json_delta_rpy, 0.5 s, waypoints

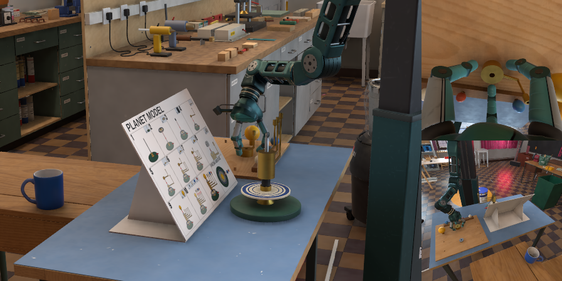R 430 25 34, 0 0 -100, 15 -99 0, 61, tips 0 -38 152, 34 19 152, -34 19 152. Base. Camera -968 1609 647, 67 -69 -27, -71 -70 0

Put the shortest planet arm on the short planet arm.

{"arm": {"position": {"x": -0.3, "y": -0.7, "z": -2.3}, "rotation": {"roll": 0.1, "pitch": 0.0, "yaw": 0.0}, "grip": 0.37, "thumb": {"thumb_x": 0.0, "thumb_y": 5.0, "thumb_z": 0.0}, "index": {"index_x": -4.5, "index_y": -2.5, "index_z": 0.0}, "middle": {"middle_x": 4.5, "middle_y": -2.5, "middle_z": 0.0}}, "base": {"forward": -0.1, "left": 0.0, "turn_left": 0.0}}
